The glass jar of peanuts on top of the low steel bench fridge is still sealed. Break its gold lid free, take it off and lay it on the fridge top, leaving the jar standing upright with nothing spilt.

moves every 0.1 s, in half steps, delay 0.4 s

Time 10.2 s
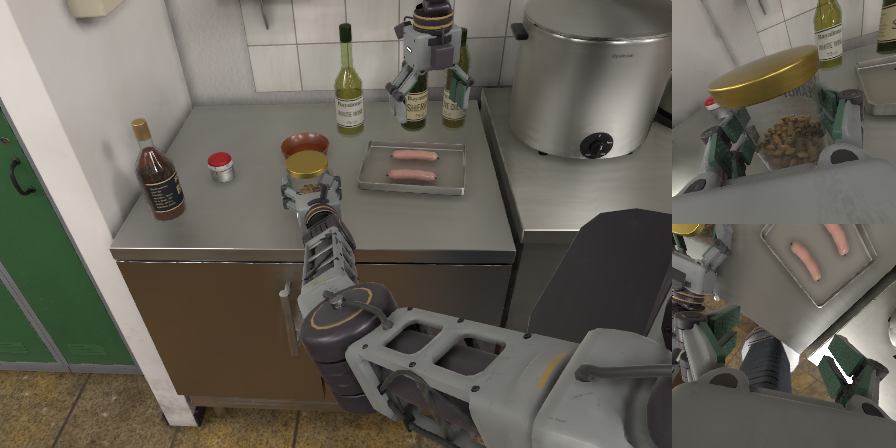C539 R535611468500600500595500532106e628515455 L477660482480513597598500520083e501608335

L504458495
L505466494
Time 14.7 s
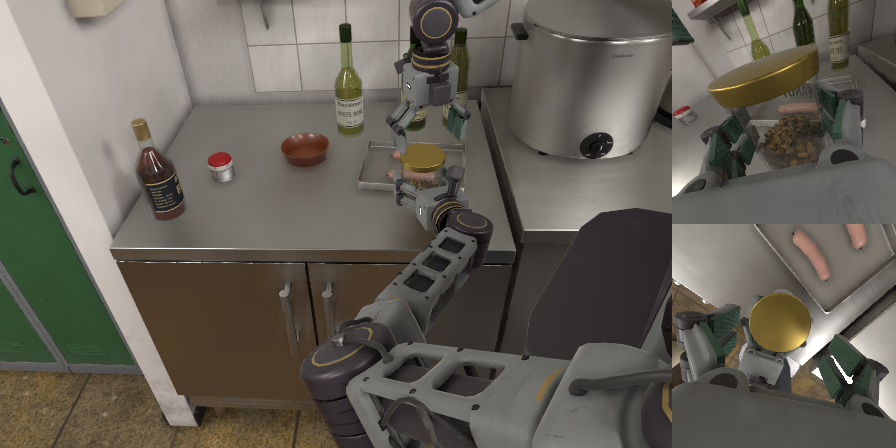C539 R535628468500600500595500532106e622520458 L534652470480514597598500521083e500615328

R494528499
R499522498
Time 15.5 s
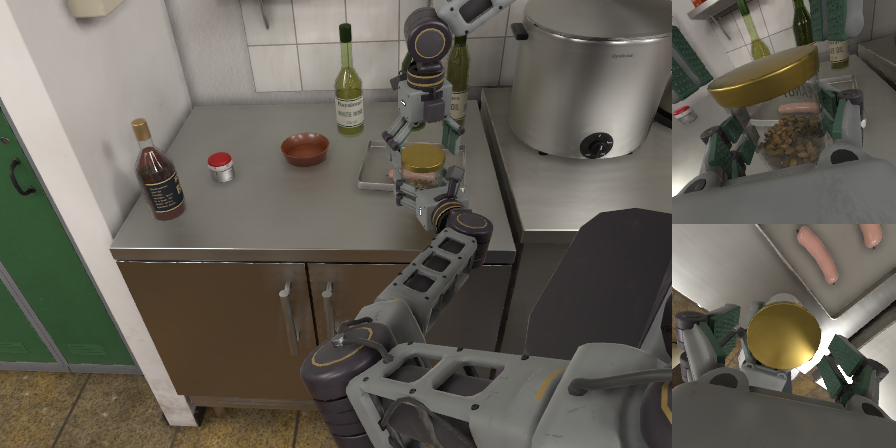C539 R533636468500600500595500532106e617523459 L534652470480514597598500521083e500615328

R501496497500500500460
R501496497500500500462
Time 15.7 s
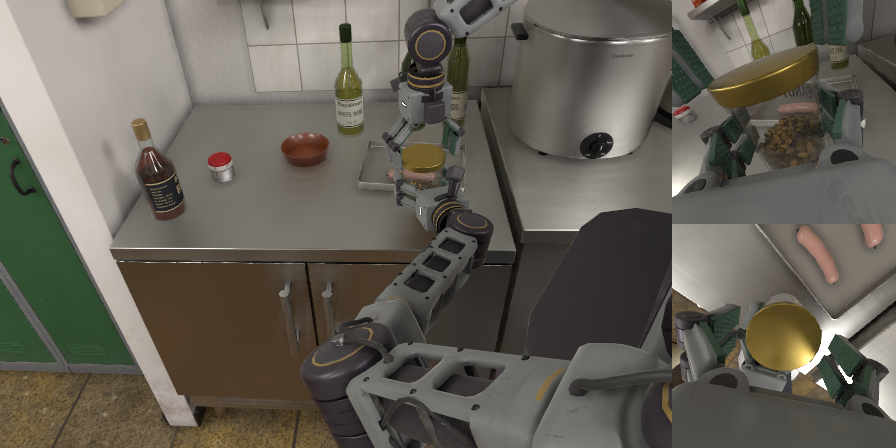C539 R533637468500600500595500532106e617523459 L534652470480514597598500521083e500615328

hold
hold
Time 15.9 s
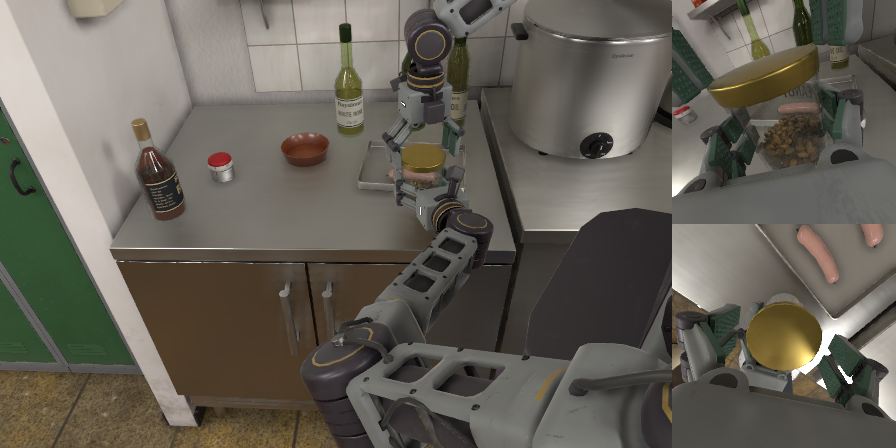C539 R533636468500600500595500531102e617523459 L534652470480514597598500521083e500615328

R502496496500498500500
R502496496500494500500
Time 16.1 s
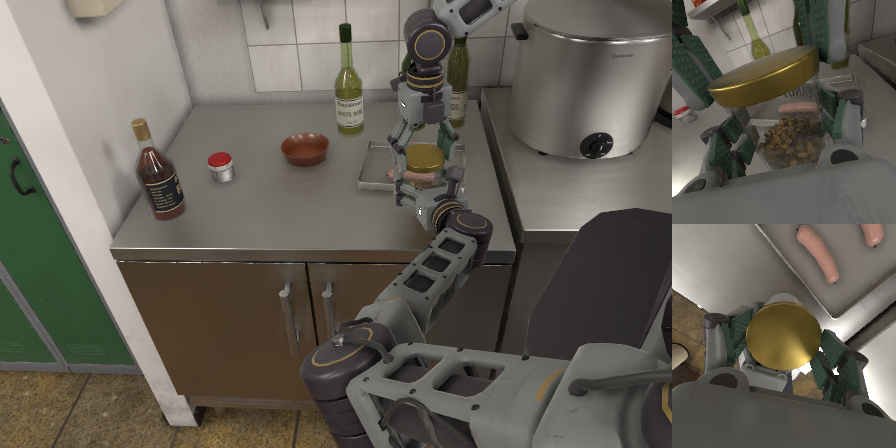C539 R533636468500600500595500531084e617523459 L534652470479514597598500521083e500615328

R501496497500488500500
R501496497500474500500
R501496497500462500500
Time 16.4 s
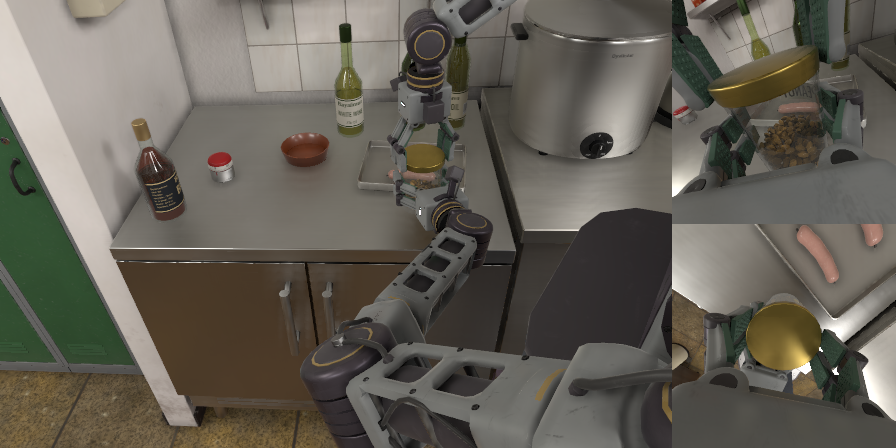C539 R533636468500600500595500531084e617523459 L534652470480514597598500521083e500615328

R502496496500450500500 L502494496500506500500
R502496496500438500500
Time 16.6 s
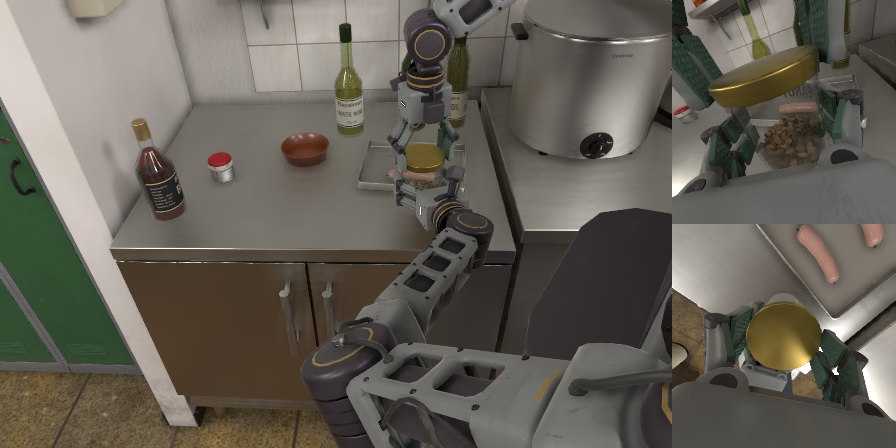C539 R533636468500600500595500532084e617523459 L534652470479514597598500521083e501616328

R501496497501426502500e512530514
R501496497500418500500
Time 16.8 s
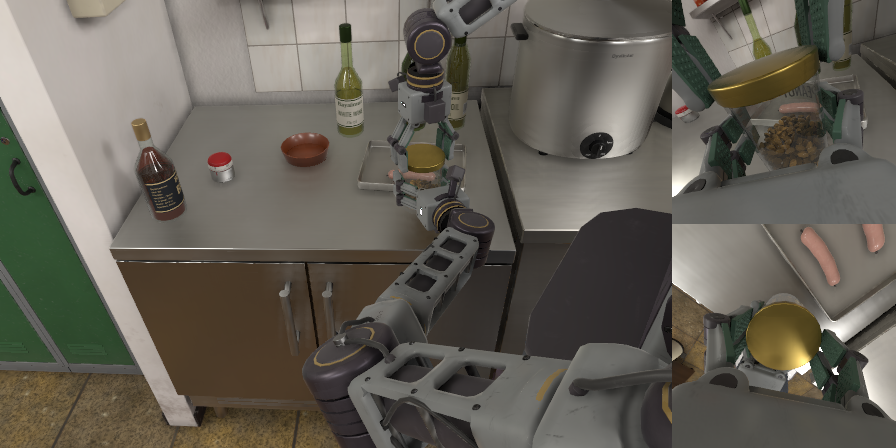C539 R533636468500600500592500539084e617523460 L534652470478514597598500522083e501616328

R501498497498414501500
R501496497498412501500 L499494498501498502500
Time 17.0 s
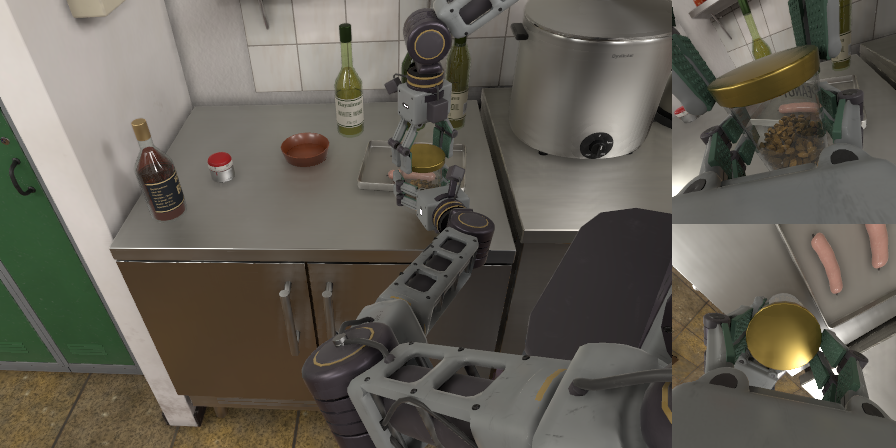C539 R533636468500600500581500559084e619525461 L534652470480515597598500520083e500615328

R501496497500414500500
R502496496500414500500
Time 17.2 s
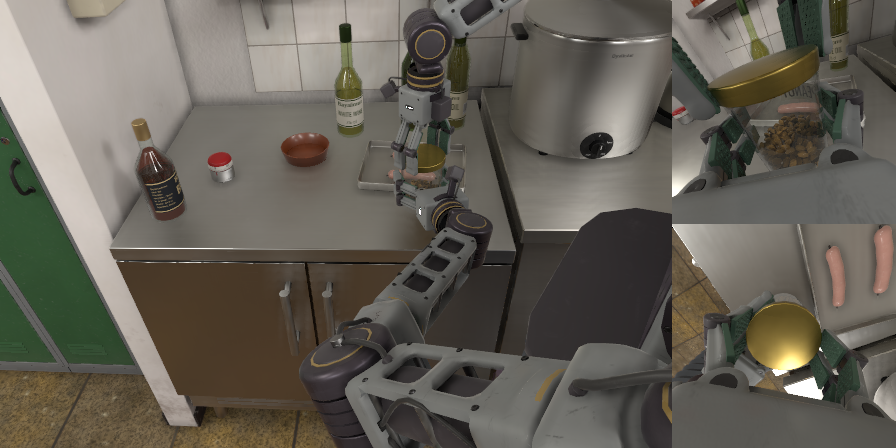C539 R533636468500600500567500574084e620527461 L534652469480514597598500520083e500615328

R502496496500416500500
R501496497500414500500 L499494496
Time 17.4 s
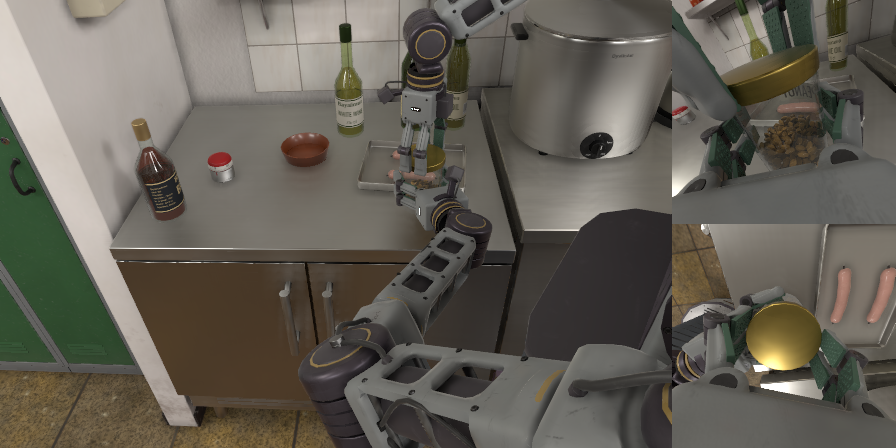C539 R533636468500600500533500594084e622530463 L534652470481515597598500520083e500615328

R501496497500414500500
R501496497500416500500
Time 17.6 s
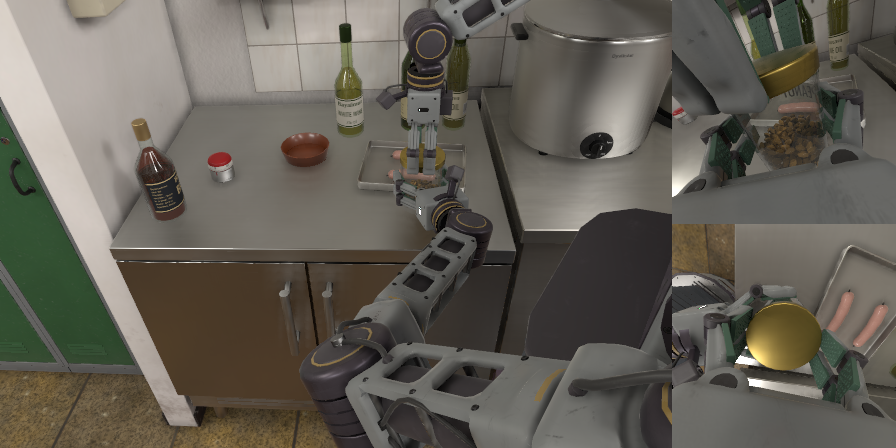C539 R533636468500600500509500600084e622531463 L534652470480515597598500520083e500616328

R502496496499418498500
R502496496499418498500
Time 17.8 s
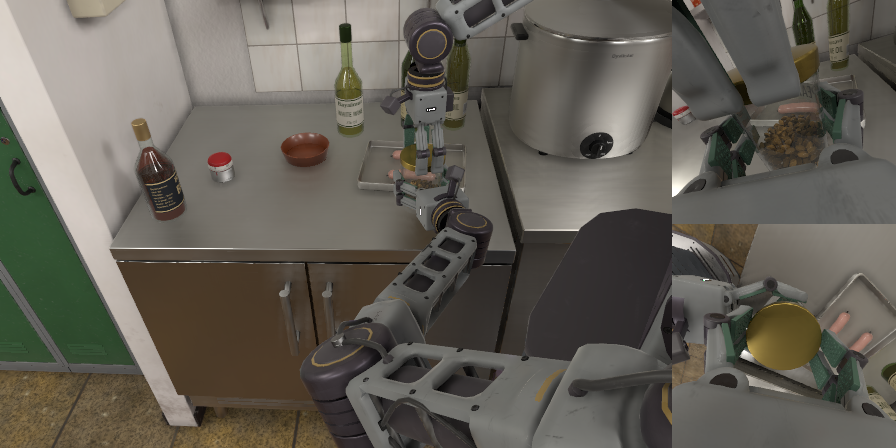C539 R533636468500600500478500598084e623532464 L534652470480514597598500520083e500616328

R501496497500418500500
R502496499500416500500
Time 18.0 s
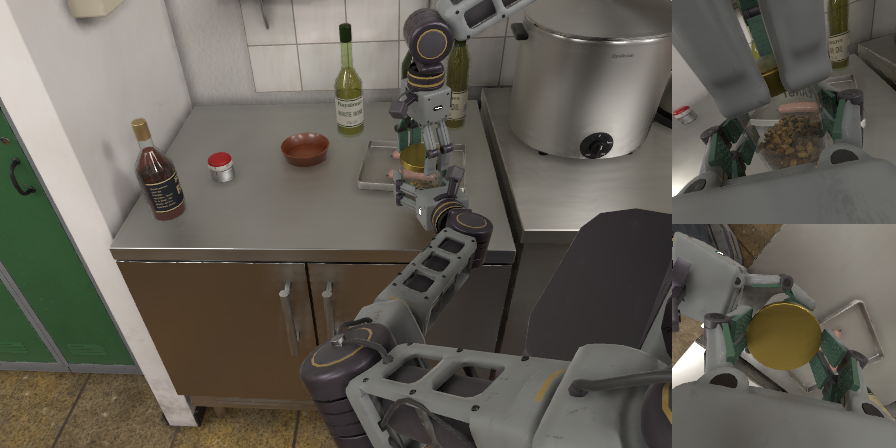C539 R533636468499600500442500581084e624534464 L534652470480514597598500520083e500616328

R502496499500416500500
R502496499502418499500
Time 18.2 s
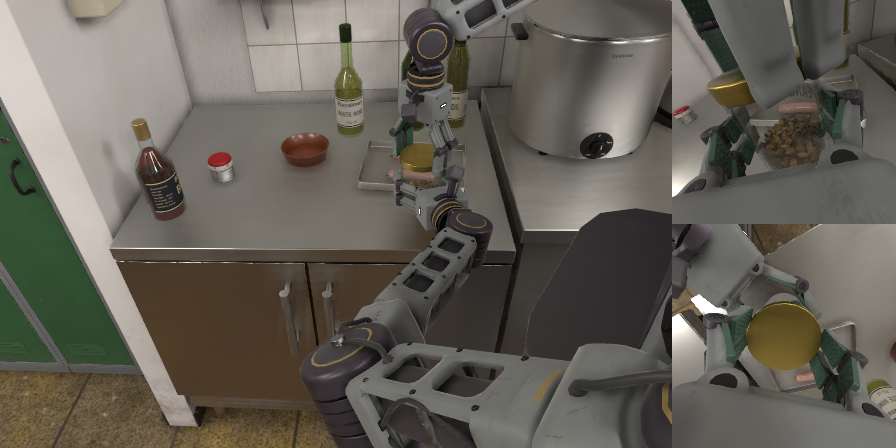C539 R533636468500600500420500561084e625535465 L534652470480515597598500520083e500616328

R501496497502418499500
R502498496501418497500
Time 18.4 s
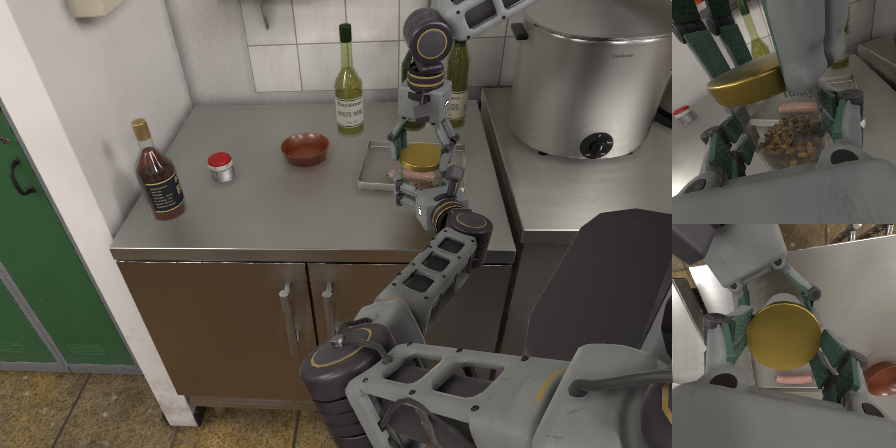C539 R533636468499600500409499541084e625536465 L534652470480515597598500521083e500616328

R501496497499420498500 L501494494501500502500
R501492497500436500500
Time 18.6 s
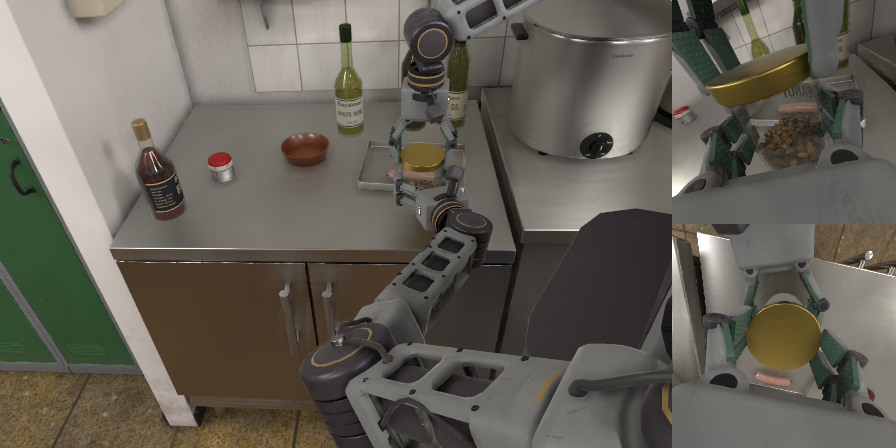C539 R533636468499600500400499503084e626537465 L534652470480515597598500521083e500616328

R501488497500456500500e492486496
R501486497500476500500e488478493
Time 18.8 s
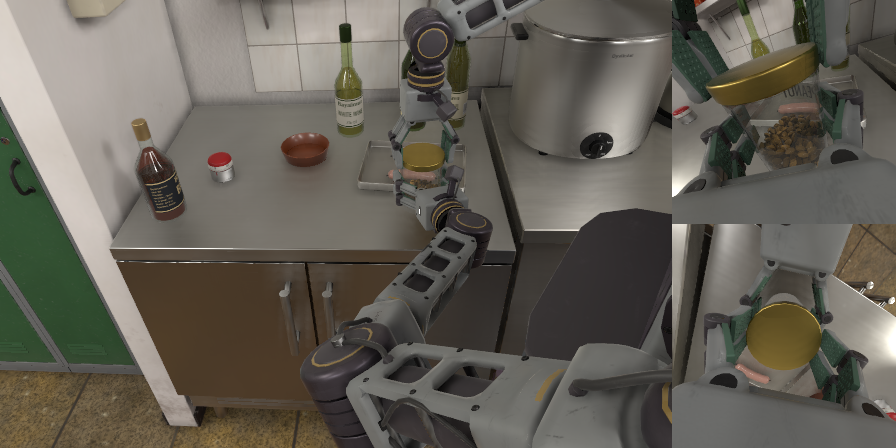C539 R533636468499600500402499481084e626537465 L534652470480514597598500520083e500616328

R501484497e488480493
hold
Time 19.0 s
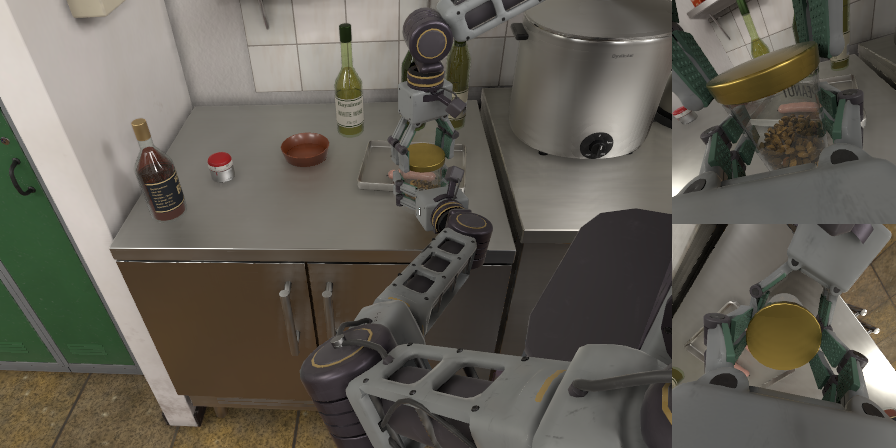C539 R533636468500600499415500448084e626538466 L534652470480514597598500521083e500616328

hold
R501496497
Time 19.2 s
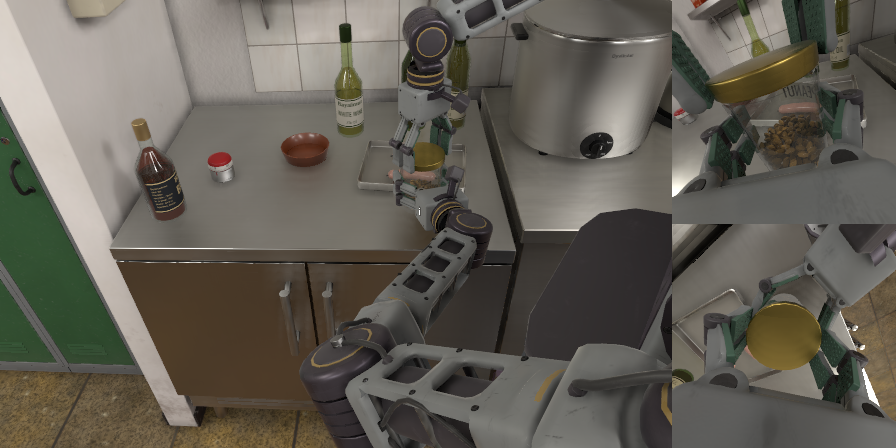C539 R533635468500600499421500438084e626537465 L534652470480514597598500520083e500616328

hold
R502494496
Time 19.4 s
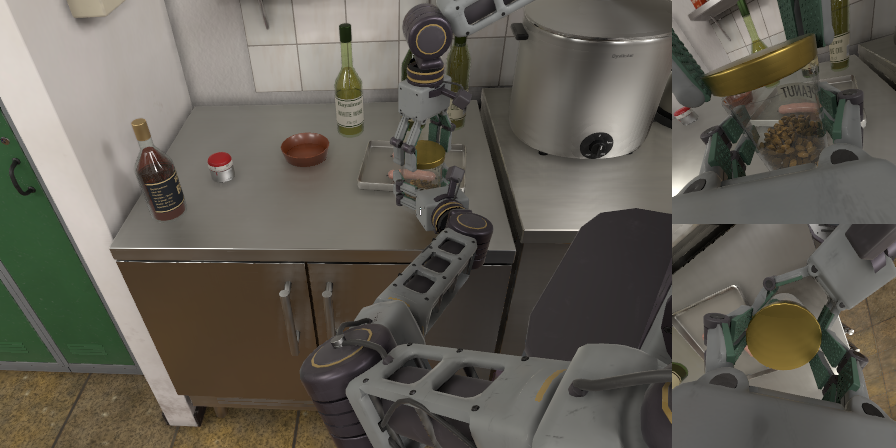C539 R533634468500600499424500435084e625534464 L534652469480514597598500521083e500616327

R506490498
R511484502e502486496 L501494497
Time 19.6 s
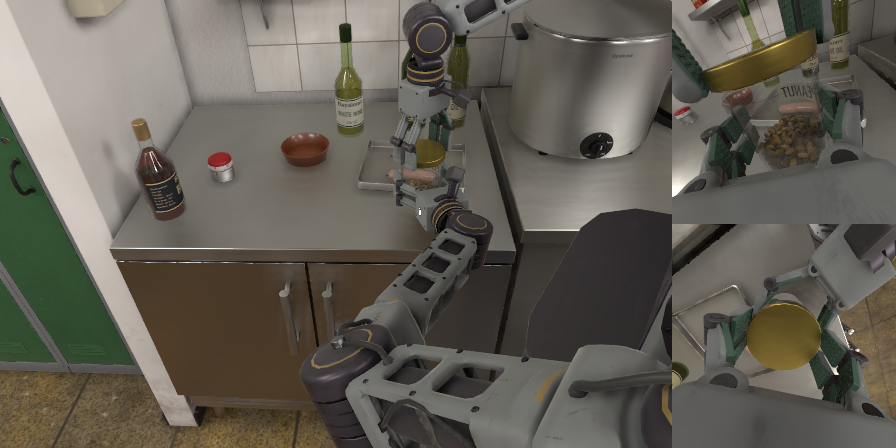C539 R533634468500600499424500435084e625534464 L534652469480514597598500521083e500616327

R524476510e514476493 L494494499
R540470516 L486494500
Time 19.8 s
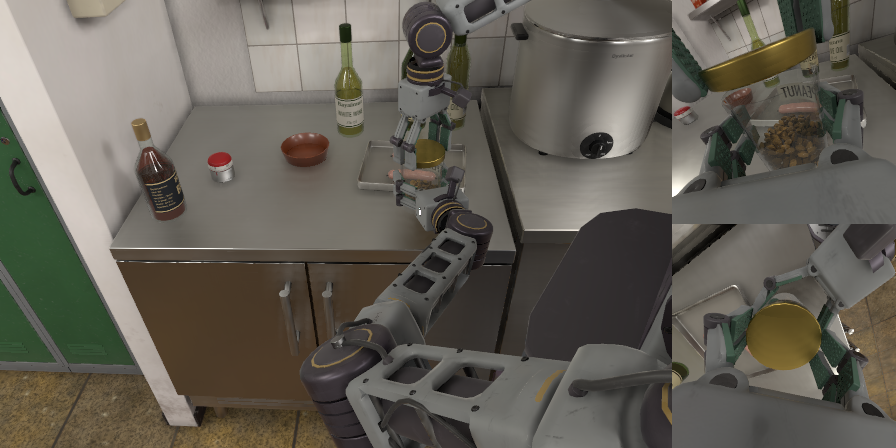C539 R533634468500600499424500435084e625534464 L534652469480514597598500521083e500616327

R563474511 L468494503
R581484498 L451494507e486488500
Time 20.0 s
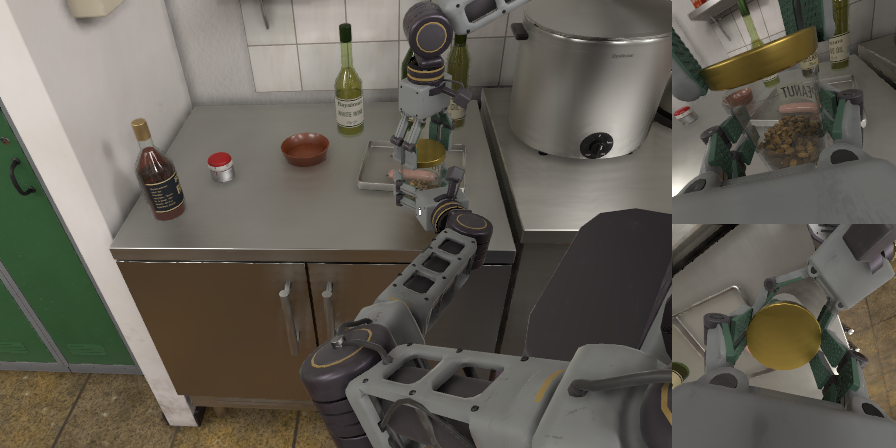C539 R533633468500600499424500435084e626533464 L534652469480514597598500520083e500616327

R575510471 L431494508e480482499
R559538448 L413494511e480482499
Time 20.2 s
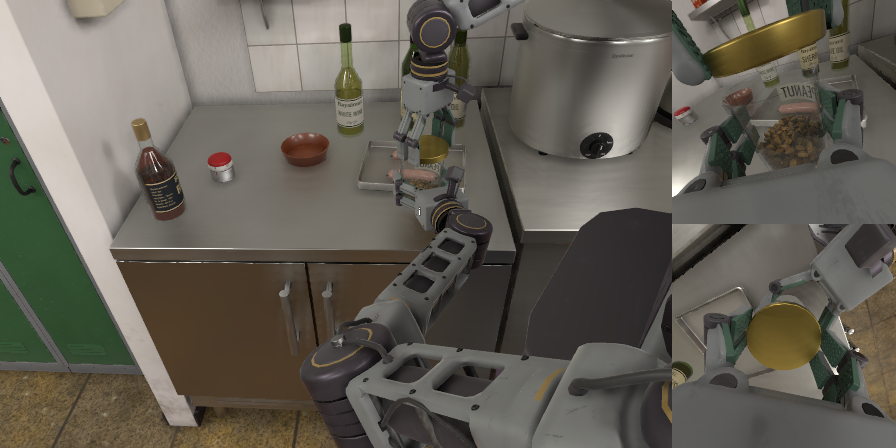C539 R536630470500600500424500435084e630531463 L533652470480514597598500520083e500615327

R537564444 L400494513e483482500
R521582452 L391494514e487482502
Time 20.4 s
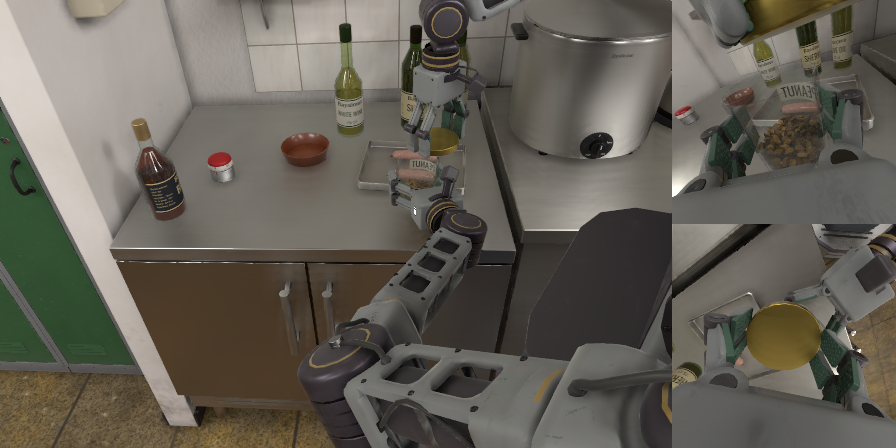C539 R541629471500600499424499435084e635531463 L531652470480514597598500521083e500615327

R510592469 L388494516e492484506
R506594481 L389494518e498486511
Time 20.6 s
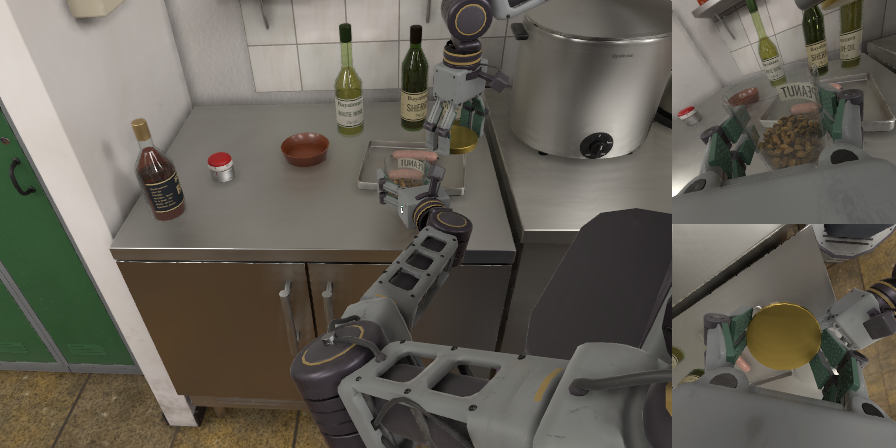C539 R550629469499600499424499435084e644535463 L524652472480514597598500520083e497613327

R505584489501500502500 L402498516e507492517
R503572493e450510508 L412502514e517498522
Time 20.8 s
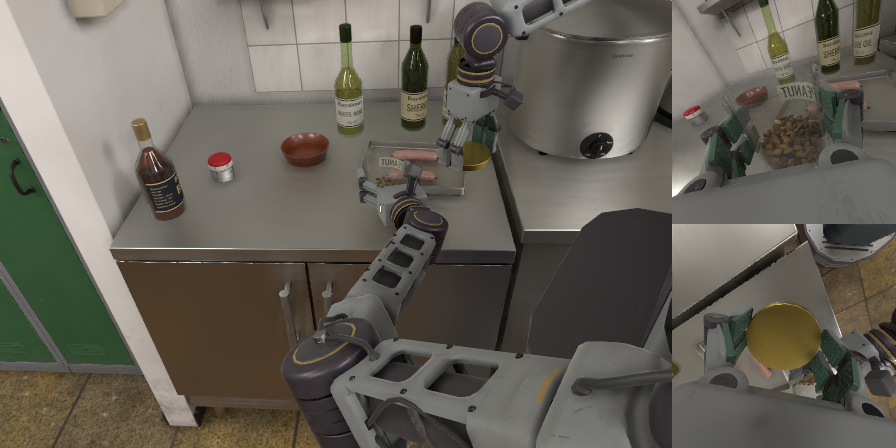C539 R554636463500600500424500435084e646537463 L514652474480514597598500520083e495612326

R502556496e445498504 L432510510e525502526
R502542499e452498501 L450520505
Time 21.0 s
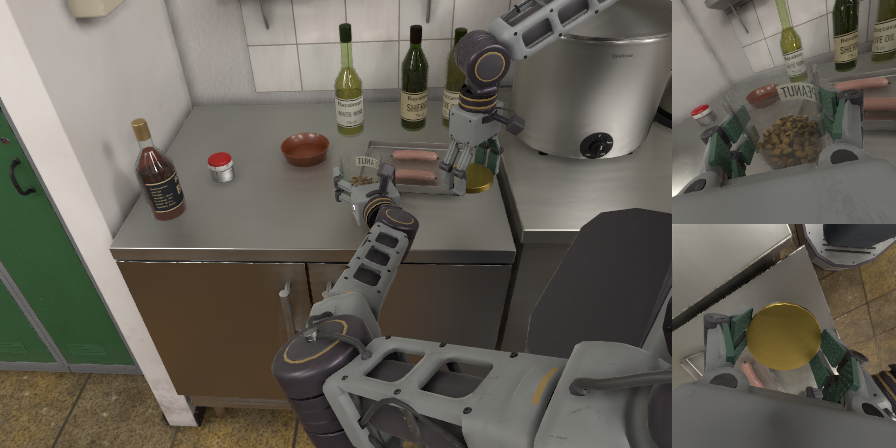C539 R555649459501600499424500435084e639539465 L498652477480514597598500520083e494609327

R502530499 L470522501
R502520499 L484518501
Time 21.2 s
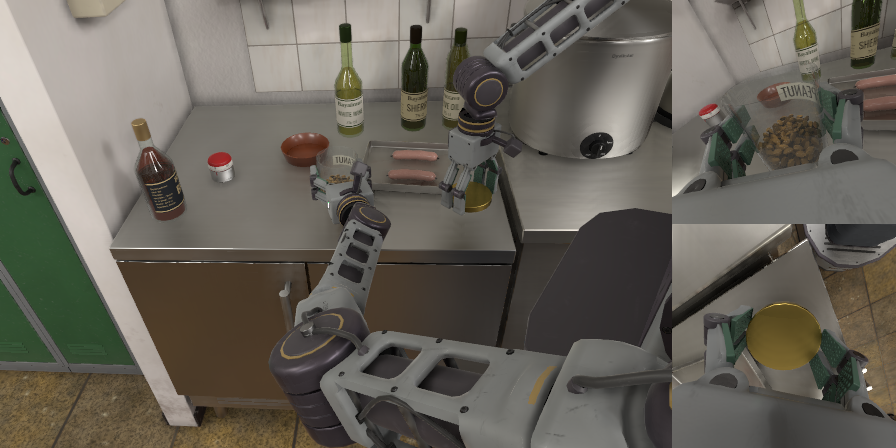C539 R555659459501600500424500435084e634540466 L488653479480514597598500520083e495609329

R502512496 L494510499
R501506497e477496499 L501504497
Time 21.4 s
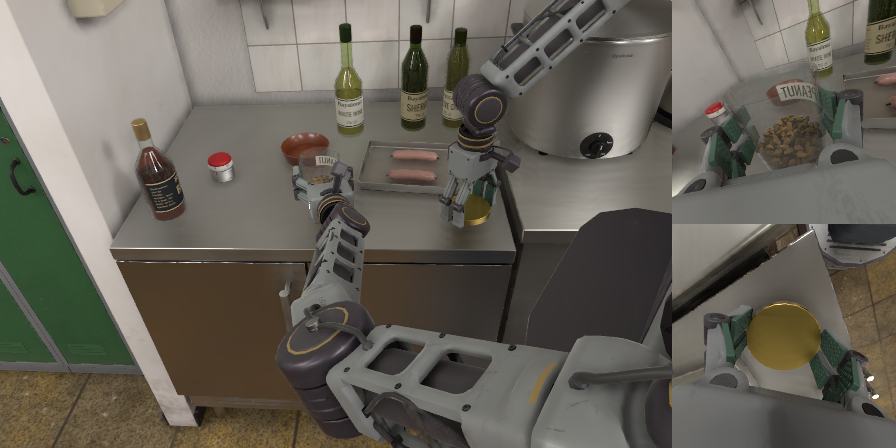C539 R555665458500600500424500435084e629539466 L481655481480514597598500520083e497609331

Re474494498 L501498494499500498500
hold
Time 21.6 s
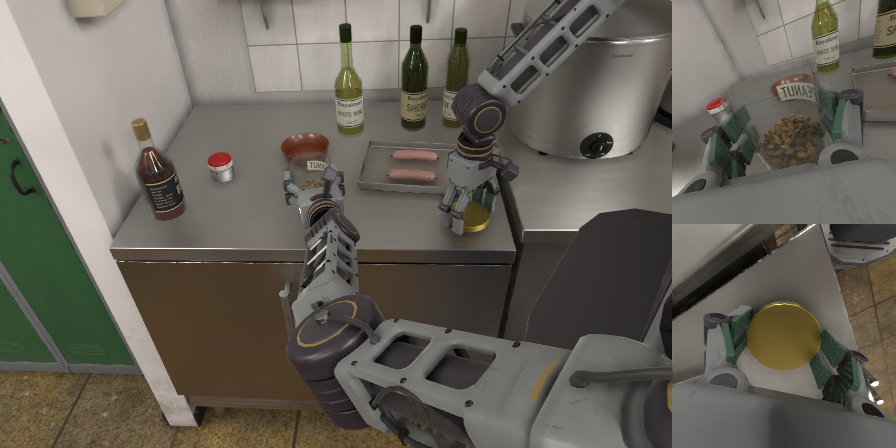C539 R555667459500600500424500435084e628540466 L478658481480514597598500520083e498609332

hold
hold
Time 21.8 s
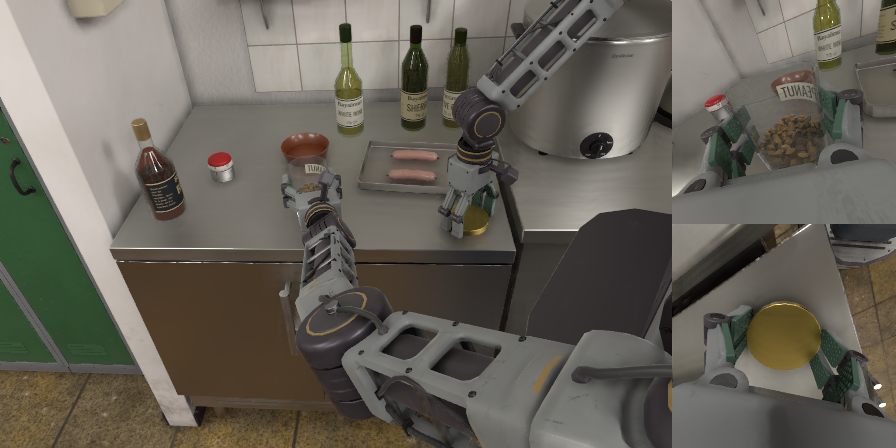C539 R555669459500600500424500435084e627540466 L477660482480514597598500520083e500609335

hold
hold
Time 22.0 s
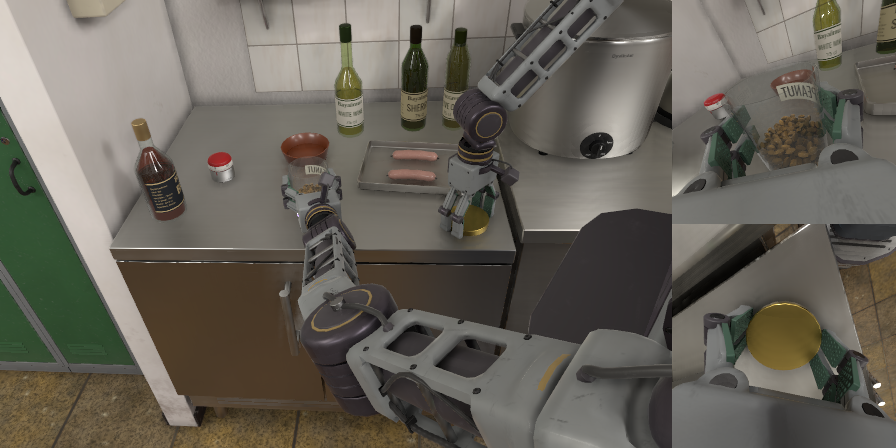C539 R555669459499600500424500435084e626539466 L477660482480514597598500520083e501608335

R501504497501500497521 L501496494500500500529
hold
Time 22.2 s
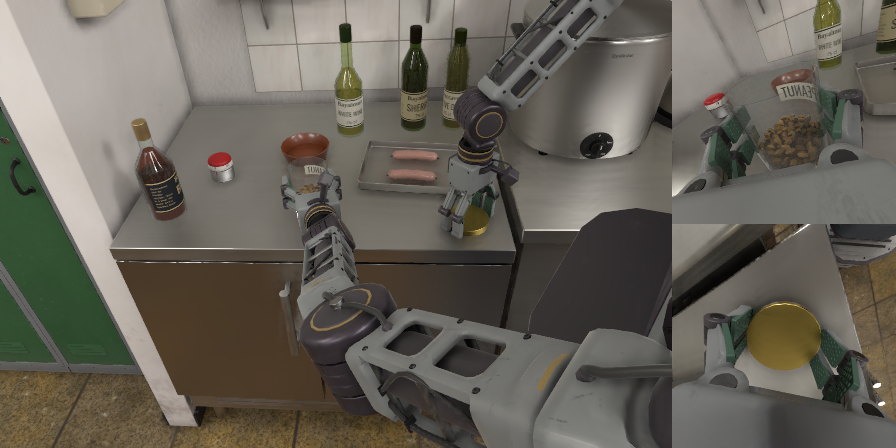C539 R555669459499600500424499435084e626539466 L477660482480514597598500520083e501608335

hold
R501496497500500500500
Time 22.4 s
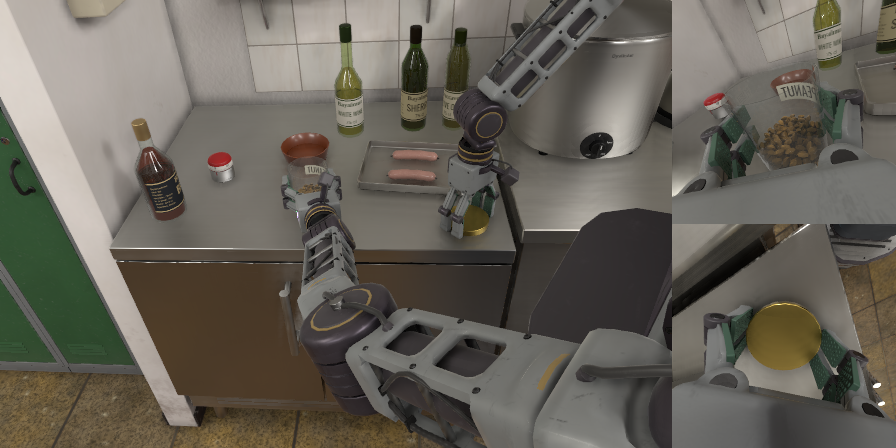C539 R555669459499600500424499435084e626539466 L477660482480514597598500520083e501608335

hold
hold
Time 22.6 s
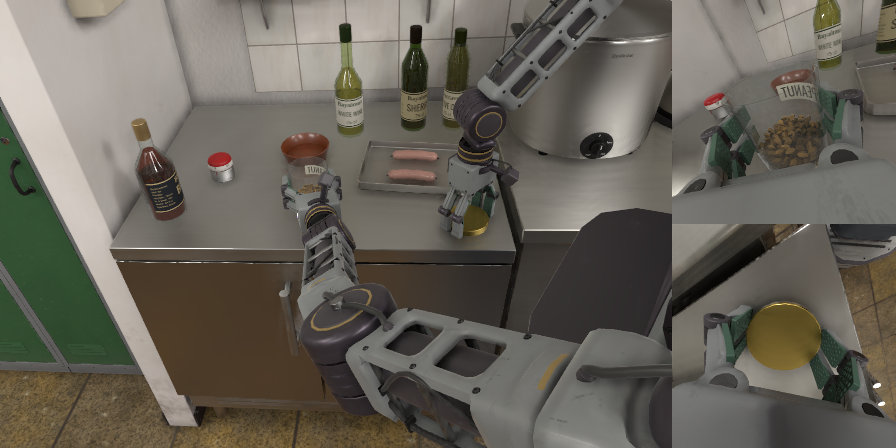C539 R555669459499600500424500435084e626539466 L477660482480514597598500520084e501608335

R501494497
R499490498 L505496489
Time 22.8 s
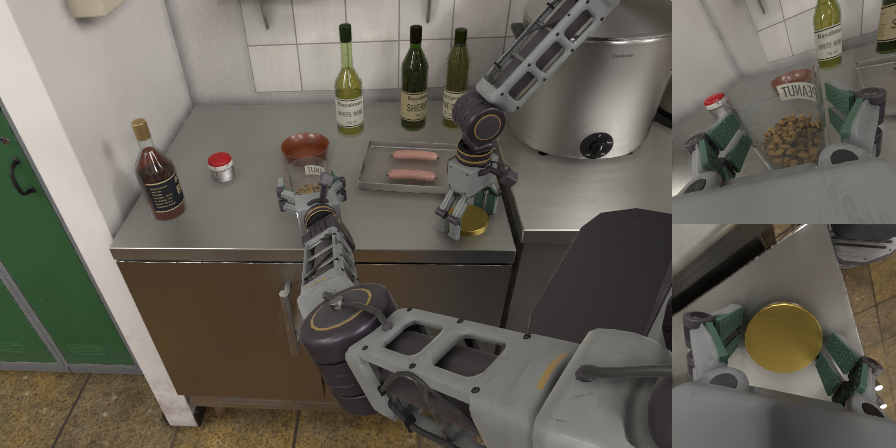C539 R555670459500600500424500435105e625539466 L477660482480514597598500520112e501608335

R499482498 L506494481
R501470497 L507492468
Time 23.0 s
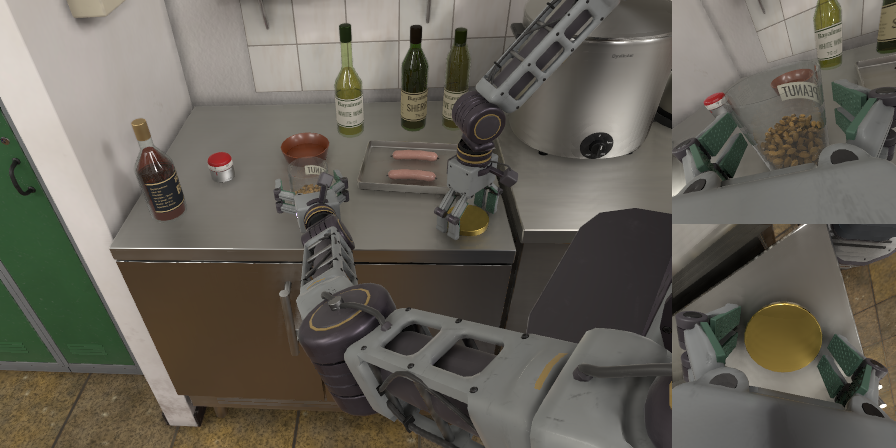C539 R555670459500600500424500435105e625539466 L477660482480514597598500520112e501608335

R504460495 L510488457
R503450493 L514484442
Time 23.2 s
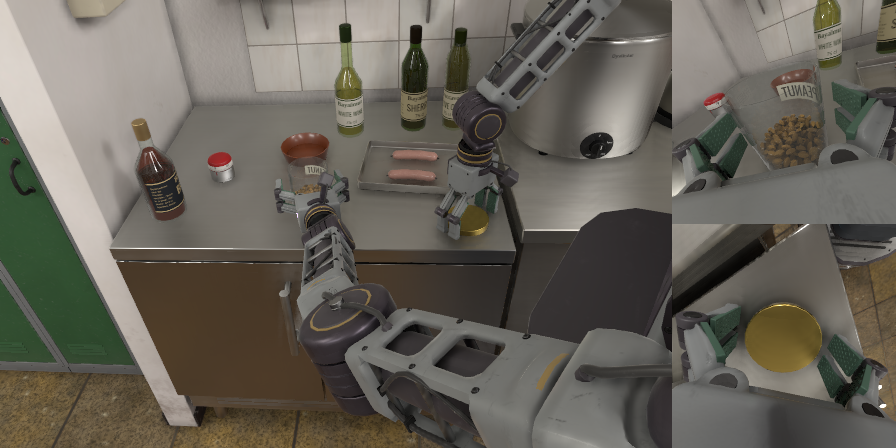C539 R555670459500600500424500435105e625539466 L477660482480514597598500520112e501608335

R503440493 L519480432
R506434491 L519474424
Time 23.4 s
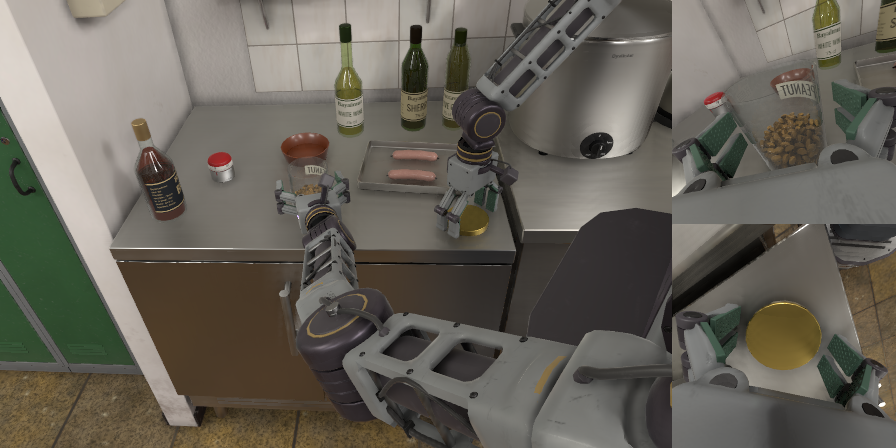C539 R555668459500600500424500435105e627538466 L477660480480514597598500520112e498610330

R509434489 L519472424e452490429
R511444488 L515472434e459484443
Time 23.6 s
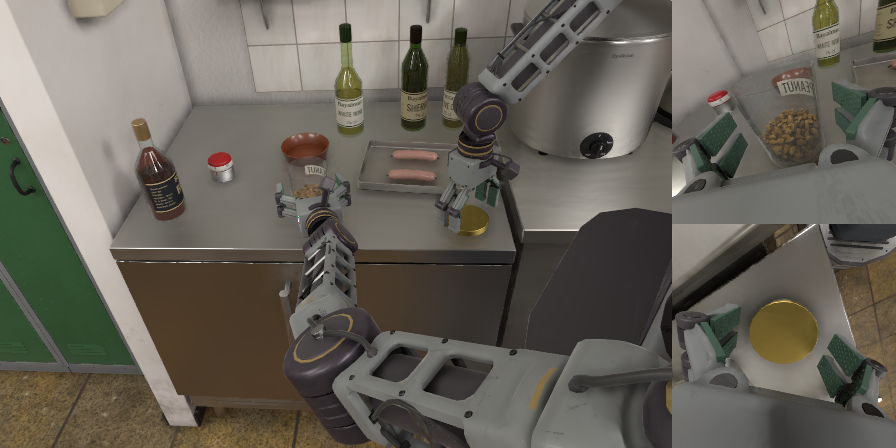C539 R555665459500600500424500435105e629537465 L478660476480514597598500520112e496612327

R509454489 L513476448
R507470493 L508482466
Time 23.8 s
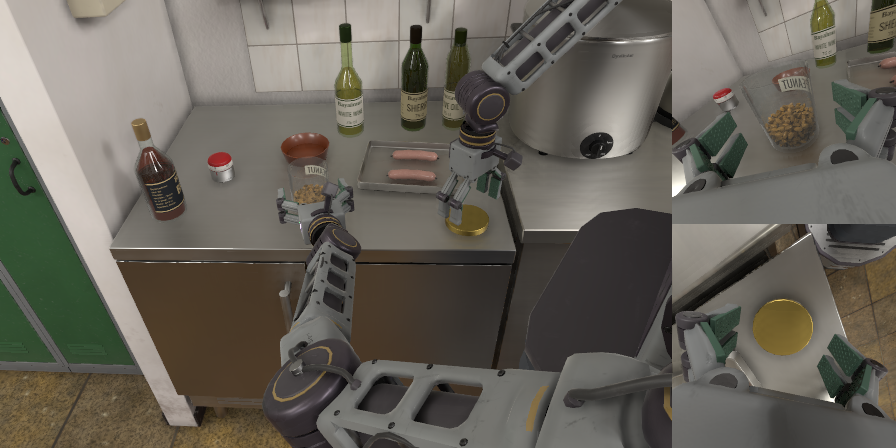C539 R556659458500600500424500435105e632535464 L479658469480515597598500521112e491614319

R504482495 L504486481
hold
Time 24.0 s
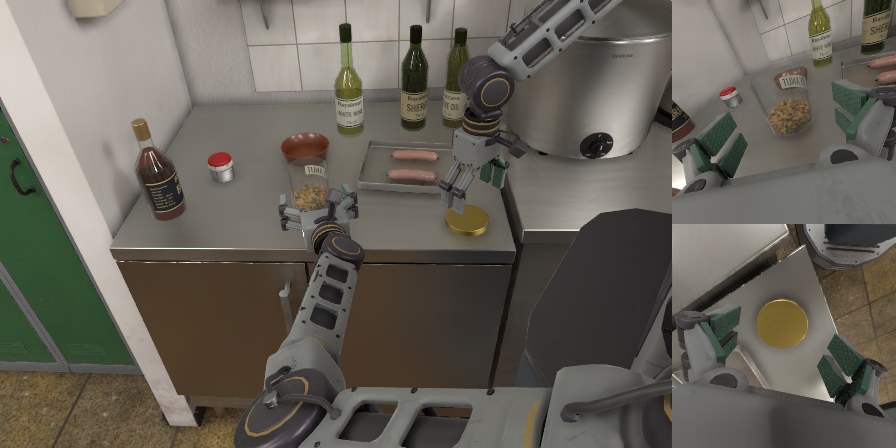C539 R556652457500600500424500435105e637533463 L481656461480515597598500521112e485613310

hold
hold
